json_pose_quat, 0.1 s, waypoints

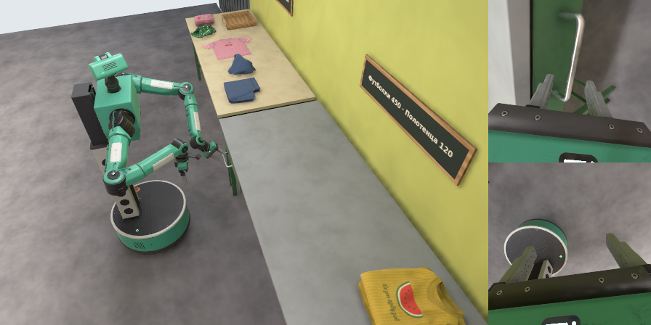R 358 -454 939, -2 0 -100, -17 -98 1, 110. L 596 -133 744, 67 -1 -74, -74 1 -67, 49. Base. Camera 435 -1908 2297, 13 73 -68, 97 -23 -6
{"right": {"position": [0.358, -0.454, 0.939], "rotation": [0.002, 0.996, -0.087, -0.008], "gripper": 0.110}, "left": {"position": [0.596, -0.133, 0.744], "rotation": [0.252, -0.655, 0.664, -0.259], "gripper": 0.049}, "base": [0.000, 0.000, 0.000]}

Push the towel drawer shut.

{"right": {"position": [0.358, -0.455, 0.939], "rotation": [0.001, 0.996, -0.088, -0.004]}, "left": {"position": [0.577, -0.132, 0.764], "rotation": [0.253, -0.658, 0.661, -0.257], "gripper": 0.067}}
